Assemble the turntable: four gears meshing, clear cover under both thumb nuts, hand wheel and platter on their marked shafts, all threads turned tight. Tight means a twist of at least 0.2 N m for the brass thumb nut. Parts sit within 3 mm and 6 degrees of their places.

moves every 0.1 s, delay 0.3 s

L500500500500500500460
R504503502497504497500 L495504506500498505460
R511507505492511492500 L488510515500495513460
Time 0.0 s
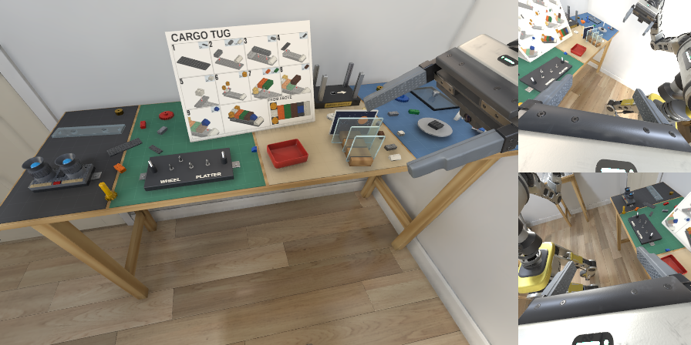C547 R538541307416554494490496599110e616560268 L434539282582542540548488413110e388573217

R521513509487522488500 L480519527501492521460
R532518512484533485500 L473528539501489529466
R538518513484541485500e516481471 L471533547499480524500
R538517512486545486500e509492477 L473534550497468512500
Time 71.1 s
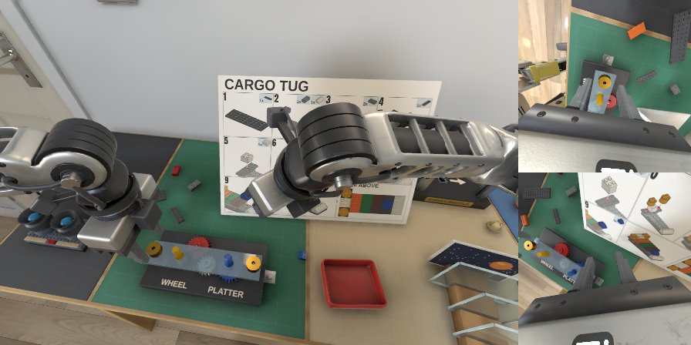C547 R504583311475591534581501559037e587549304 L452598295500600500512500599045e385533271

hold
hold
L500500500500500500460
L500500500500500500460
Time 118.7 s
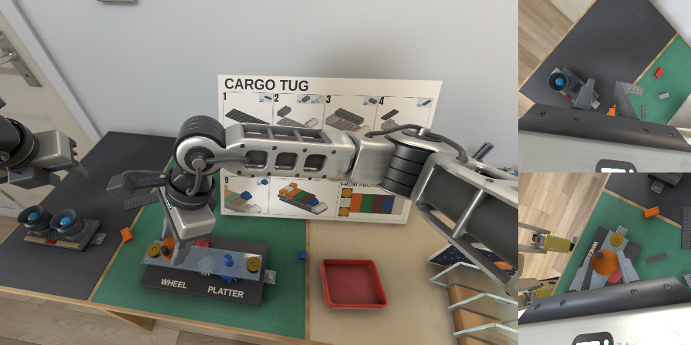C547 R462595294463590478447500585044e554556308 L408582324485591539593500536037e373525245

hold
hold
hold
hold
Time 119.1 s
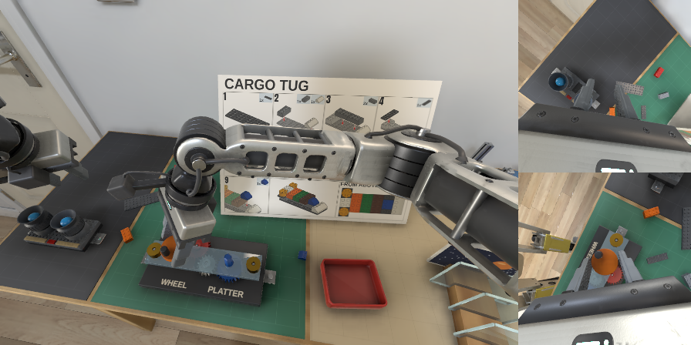C547 R462596294463590478447500585058e554556308 L408583324485591539593500536037e373525245

hold
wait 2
R502488501
R506476502500501500500
R522477507500510499500
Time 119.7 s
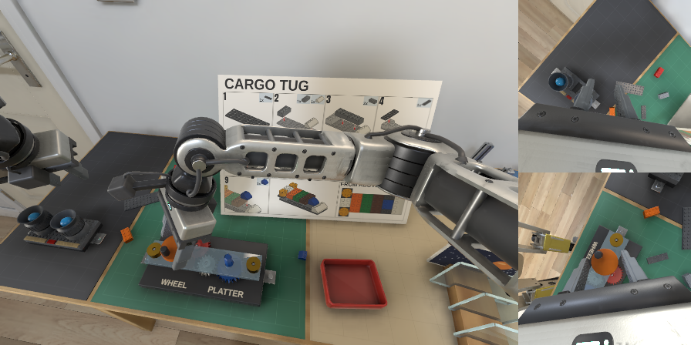C547 R462596294463590478447500585058e554556308 L408583324485591539593500536037e373525245

R540485512500520498500
R552492516500527498500
R557497517499531497500
R560499517499532497500
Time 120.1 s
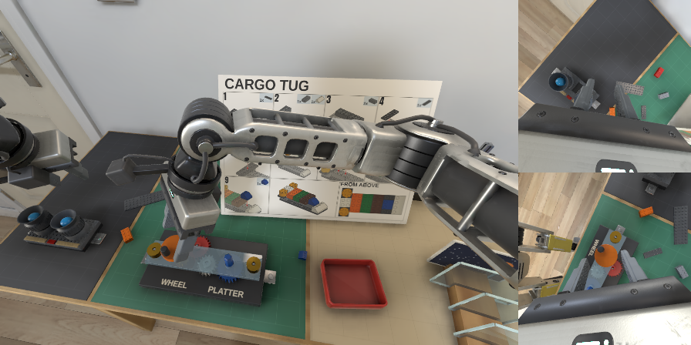C547 R469587296462591482457500590058e564552309 L408583324485591539593500536037e373525245

R561500516499532497500
R561500516499532497500
R561500516499532498500
R561500517499532498500
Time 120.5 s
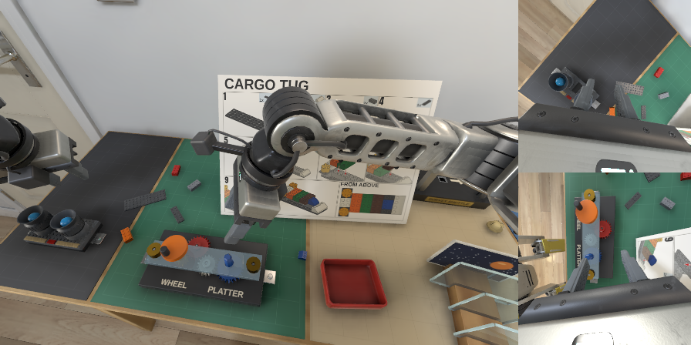C547 R495586304461592500503501600058e590550302 L408583324485591539593500536037e373525245

R561500519500531498500
R561500519500530498500
R561500518499530498500
R562500514499529499500
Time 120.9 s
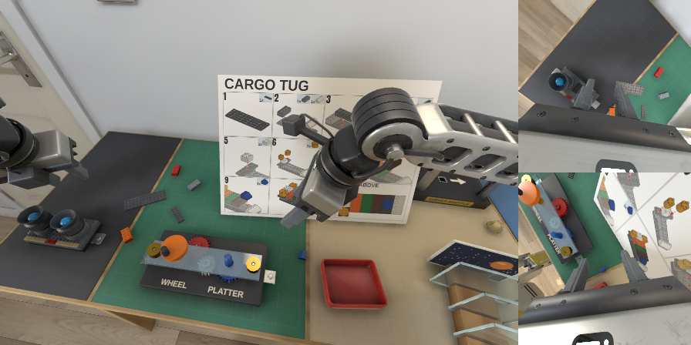C547 R522585311468593517550502587058e612545286 L408582324485591539593500536037e373525245

R563501509500528499500
R564502502500528499500
R564502497500528499500
R563502492500528499500
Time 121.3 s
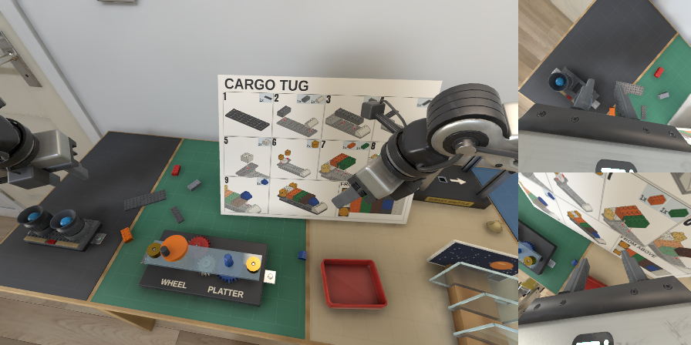C547 R549585318479594528583501556058e625536266 L408583324485591539593500536037e373525245

R563502488500528499500e505471452
R562502482500528499500e500473452
R560502478501528499500
R559502475501528499500
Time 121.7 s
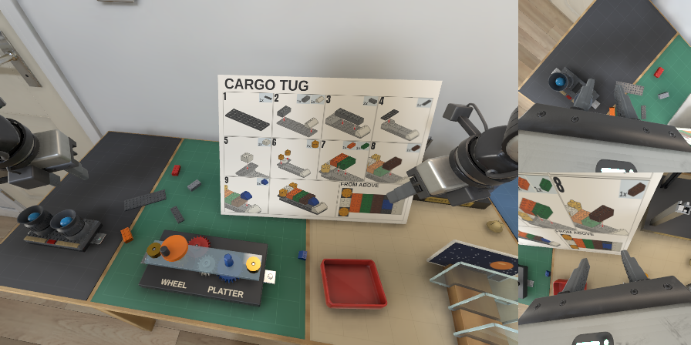C547 R578586317494594534599501515058e630523244 L408583324485591539593500536037e373525245

R558502473500528499500
R558502472500529499500
R558502471501529499500e489488470
R557502471501528498500
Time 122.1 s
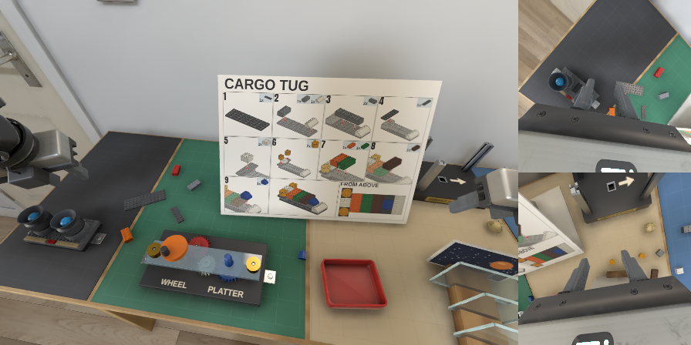C547 R605587307510593534596500472058e627511224 L408582324485591539593500536037e373525245

R556502471501527498500
R556502470501526499500
R556502470501526499500
R554502472501526498500
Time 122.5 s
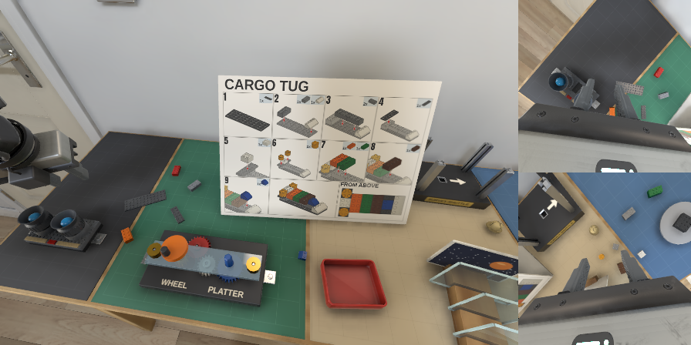C547 R631588294525593528575499434058e623507213 L408583324485591539593500536037e373525245

R548503476501525498500e500504498
R538505481500517499500
R527507487500509499500
R517512494
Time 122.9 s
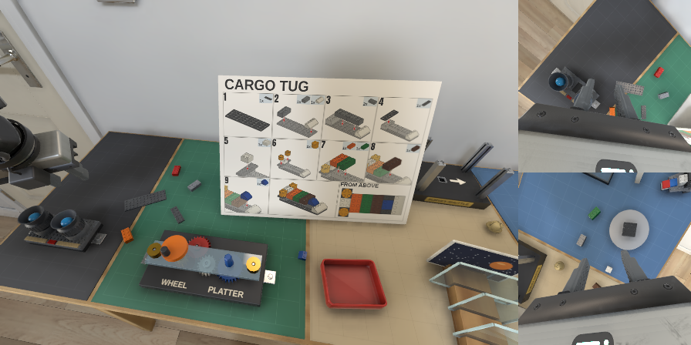C547 R655589282536592517542500409058e621506210 L408583324485591539593500536037e373525245

R510515499
R504510500
hold
hold
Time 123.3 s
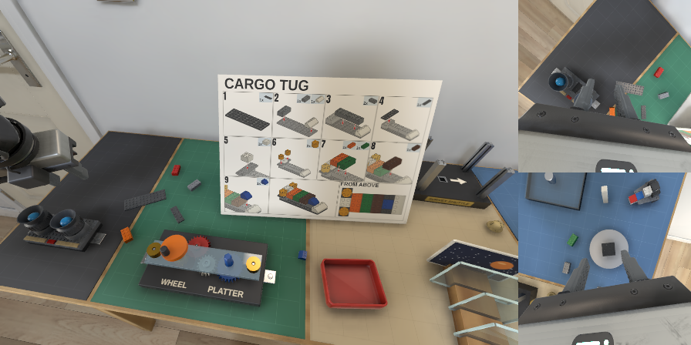C547 R666593277539591512531500405058e623507212 L408582324485591539593500536037e373525245

hold
hold
R504508500500503500497
R508516500500506500500
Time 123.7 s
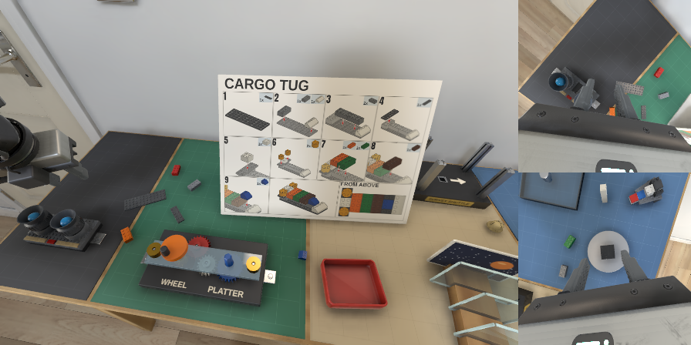C547 R666595277539591512531500405058e623508213 L408582324485591539593500536037e373525245

R509521500500507500500
R507522500500507500500
R505520500500505500500
R502516500
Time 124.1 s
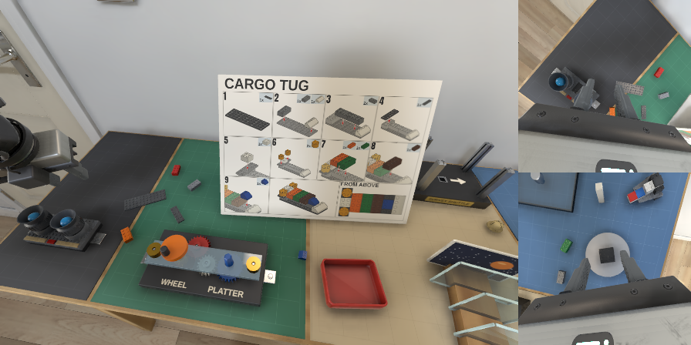C547 R669601277540591510524500403055e625510217 L408582324485591539593500536037e373525245

R500508499
hold
R500500500
hold
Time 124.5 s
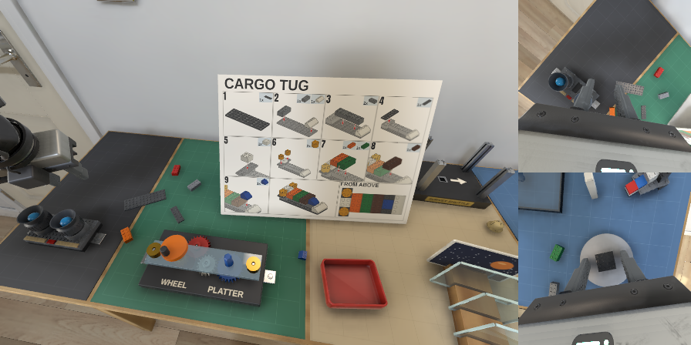C547 R670608277540591508519500402055e627513221 L408582324485591539593500536037e373525245

R500500500500500500460
R500500500500500500460
R500500500500500500460
R500500500500500500490
R500500500500500500490
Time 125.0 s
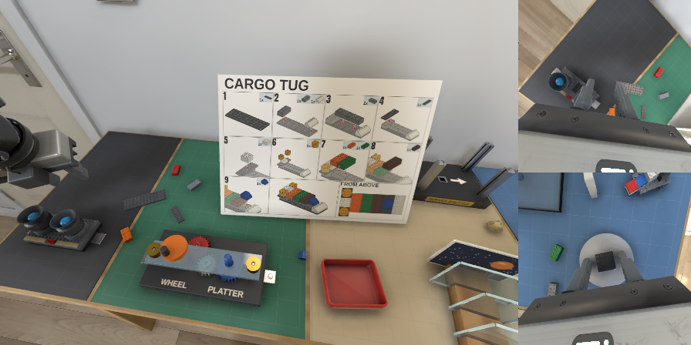C547 R670608277540591508519500402031e627513221 L408582324485591539593500536037e373525245

R500500500500500500490
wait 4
R499488501
R494476503500498500500e495494487
R479470512500491500500e493492484
R463469523500483501500
R454471528499478501500
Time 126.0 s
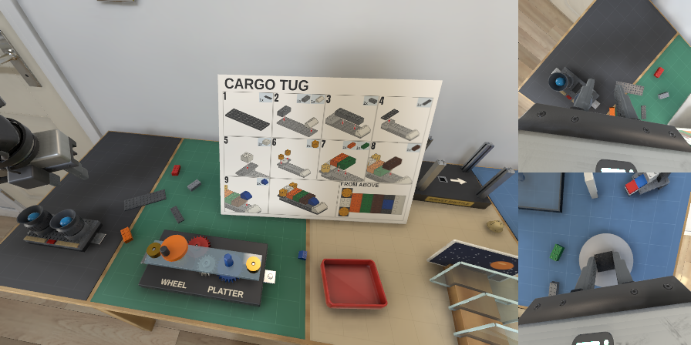C547 R670604277540591508520500402031e626511218 L408582324485591539593500536037e373525245

R450473528499476501500
R448476527499476502500
R446478526499476502500e500499500
R444479524499475501500e502503502
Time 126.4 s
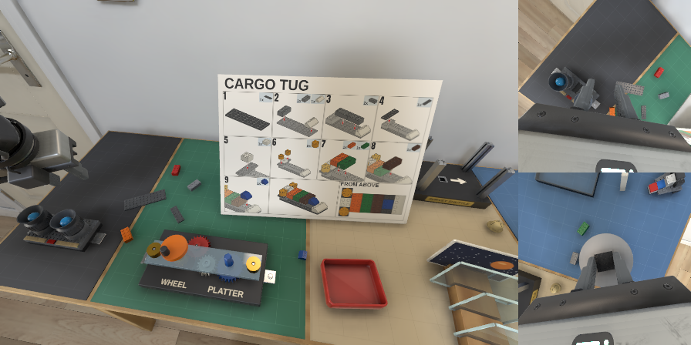C547 R653591287536592518545499411031e623507214 L408582324485591539593500536037e373525245

R443481522500474501500
R442484522500473501500
R441486523499473501500 L500500500
R442489524499471501500
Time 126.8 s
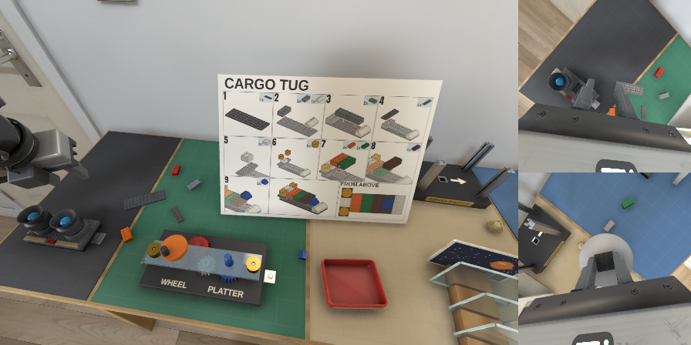C547 R628581298526593528576499434031e624508215 L408582324485591539593500536037e373525245

R442492526500470501500
R441495526500470501500
R440496524500470501500
R439496520500471501500
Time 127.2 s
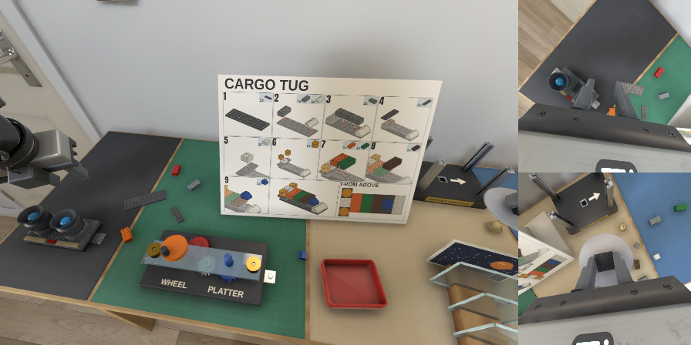C547 R602575308511593535596499473031e628513227 L408582324485591539593500536037e373525245

R438496515500472501500
R436498510500472501500
R436499506500472501500e486528557
R436501500501473501500e481525553
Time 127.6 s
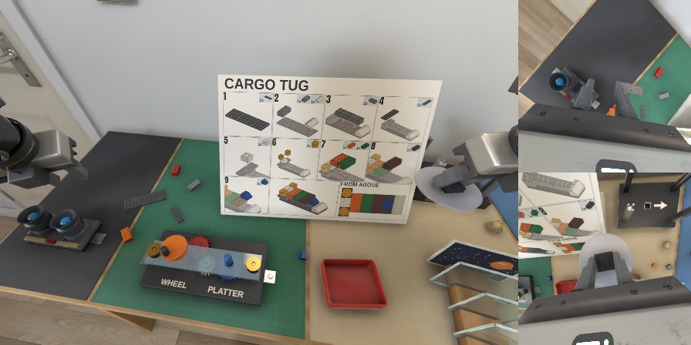C547 R575573317494593536598500518031e630526250 L408582324485591539593500536037e373525245

R436503494501473501500e475524551
R437507488501473501500e469523548
R439508483501473501500
R442510475500472501500
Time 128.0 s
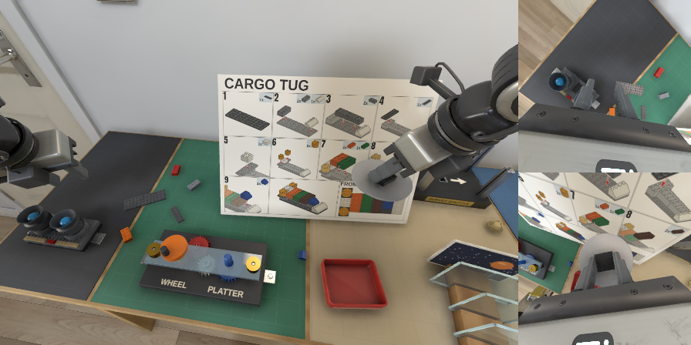C547 R547573318478593530582500557031e621538275 L408582324485591539593500536037e373525245

R446510468500472501500
R452510460501472502500
R458510457501472502500
R469510463500477502500
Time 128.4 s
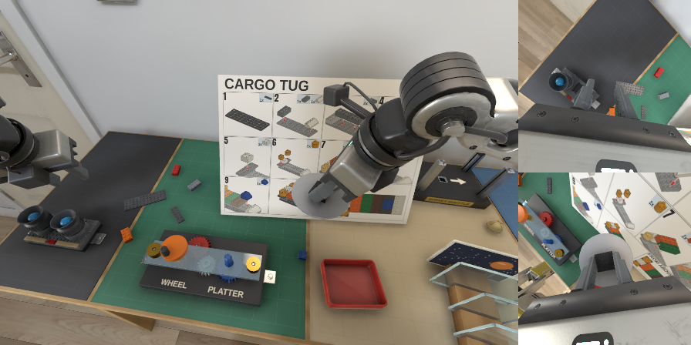C547 R520577309467593519550500586031e605547292 L408582324485591539593500536037e373525245

R479510473500483501500
R487513483500491501500
R493515492
R498510497
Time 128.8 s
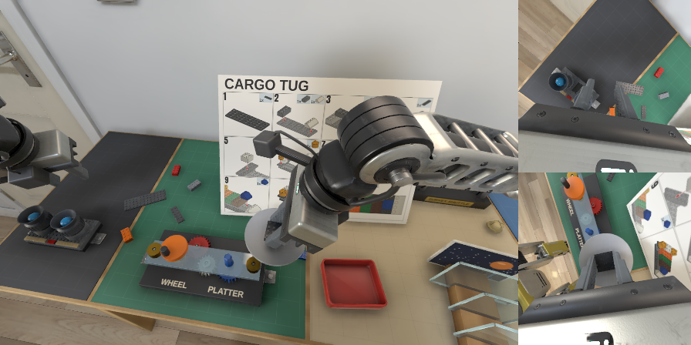C547 R504582292460592506515500599031e593553299 L408582324485591539593500536037e373525245

hold
hold
hold
hold
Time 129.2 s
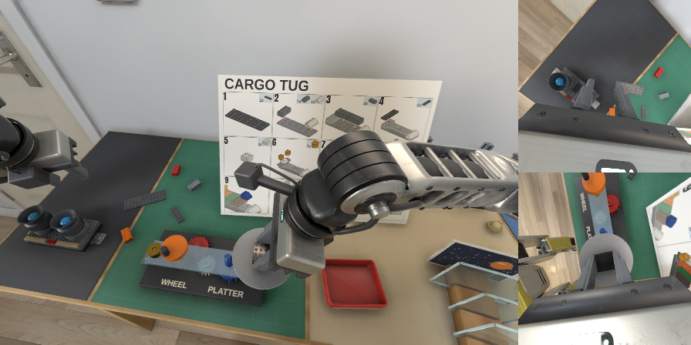C547 R501587288459591504510500600031e592556298 L408582324485591539593500536037e373525245

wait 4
R487501503
R473502505500500499500
R465503506500501499500e461502517
R465505506
R479509503
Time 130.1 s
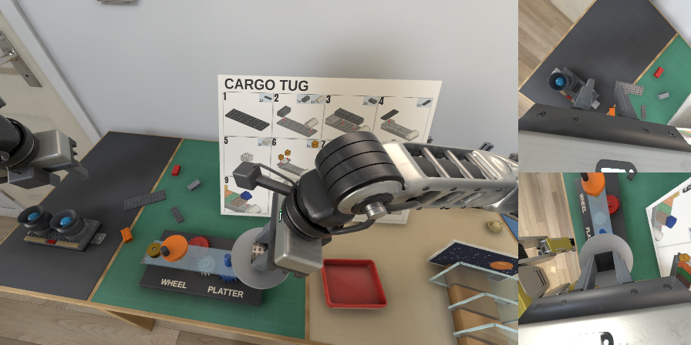C547 R497587289460591504510500600031e585557301 L408582324485591539593500536037e373525245

R494511501500500500500
R500507500
hold
hold
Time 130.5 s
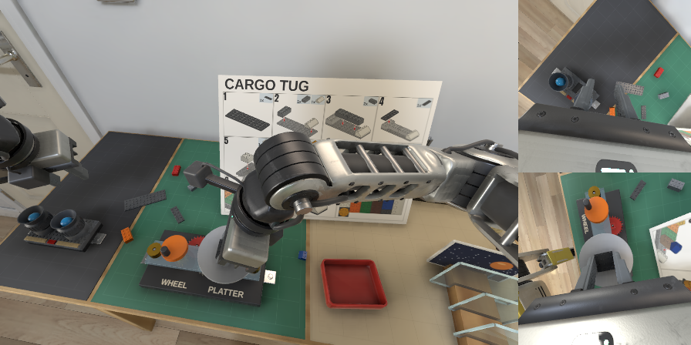C547 R486591291461592504511500599031e575559304 L408583324485591539593500536037e373525245

R501502501500510500500
R501502501500520500500
R501502501500523500500
R501502501499522499500
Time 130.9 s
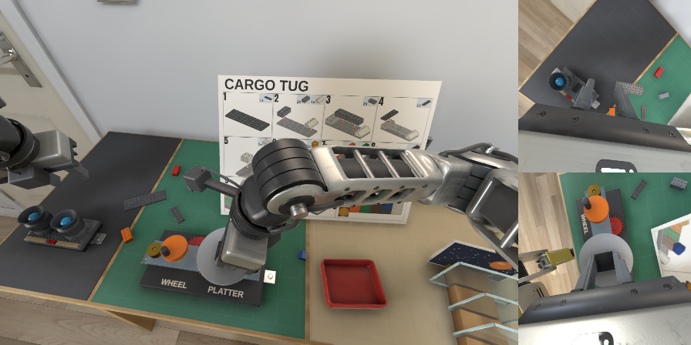C547 R486591291460592505513500599031e575560304 L408583324485591539593500536037e373525245

R501502501499519499500
R501502500500515500500
R501502500500512500500
R500500500500510500500
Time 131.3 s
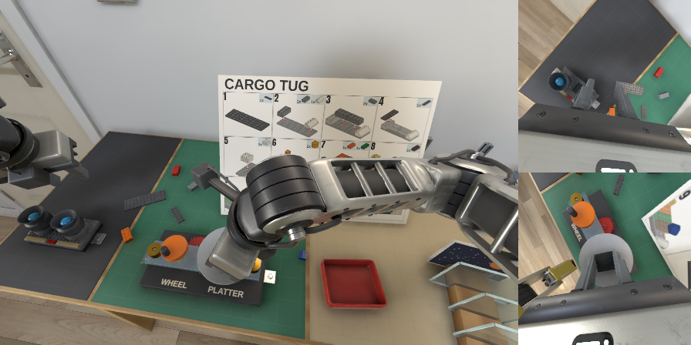C547 R486591292464592517544500590031e570563304 L408583324485591539593500536037e373525245

R500499500500508500500
R501500500500505500500
R501502500
R500504500500499500500
